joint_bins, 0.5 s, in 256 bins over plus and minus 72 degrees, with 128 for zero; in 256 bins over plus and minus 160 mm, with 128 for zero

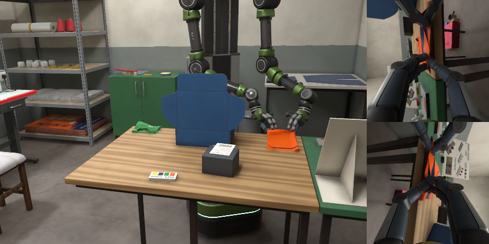R joints -53 0 72 -27 -50 55, 482 100 825, 93 19 -30, 30 6 95, 0, tips 0 -5 146, 12 5 147, -12 7 149. L joints 19 -1 74 34 -66 -84, 522 183 825, 58 -76 -31, -19 24 -95, 0, tips 0 8 147, 12 -7 148, -12 -6 148. Torso joints 734. Base. Camera 1889 -639 1344, -94 18 -30, 20 98 -2

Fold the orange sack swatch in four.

133 127 164 151 83 103 0 128 124 131 128 131 130 128 132 130 122 126 165 105 91 150 0 128 124 126 128 131 126 128 130 127 128 128 128 128
